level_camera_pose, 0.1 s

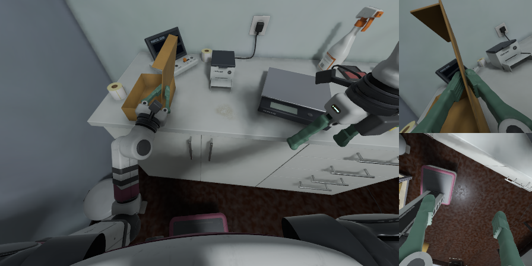R 271 267 168, 0 100 0, 100 0 7, 100. L -119 291 387, 26 -18 95, 94 27 -20, 1. Camera 423, 0 81 58, 100 0 0
R568567292500600500600500507100 L470573347526482595594527480001

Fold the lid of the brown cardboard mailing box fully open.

R567567292500600500600500507100 L472575347530486594588542478000
